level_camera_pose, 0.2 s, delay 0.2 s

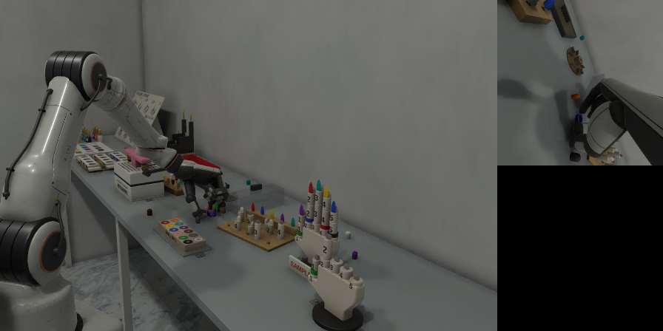R -102 505 1267, 38 86 -33, 72 -5 70, 11, tips 24 43 154, 25 90 157, 9 61 105, -14 57 94, -30 56 84. Base. Camera 508, 0 26 97, 100 -2 0
R475626567538586467572495570011t500500500i500500500m500500500r500500500l500500500 B500500500

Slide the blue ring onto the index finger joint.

R474626567538586467572495570005t500504500i501494500r500501500
